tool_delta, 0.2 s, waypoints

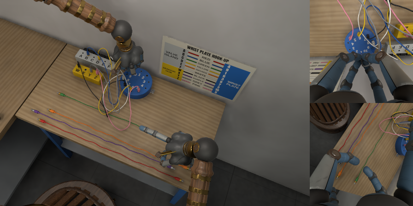R 100 1096 342, -38 88 28, 51 -6 86, 22, tips 0 -21 163, 146 0 157, 0 21 163, -146 0 157. L -63 1061 726, 10 99 9, -95 12 -29, 8, tips 0 15 178, 13 0 179, 0 -12 178, -14 0 179. Base. Camera 1243, 4 89 45, 100 -5 0

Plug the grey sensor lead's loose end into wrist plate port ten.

R481492499503482496499t500500500i500500500m500500500r501500500 L469492512500495496492t500486492i478500486m500521486r522500486 B500500500
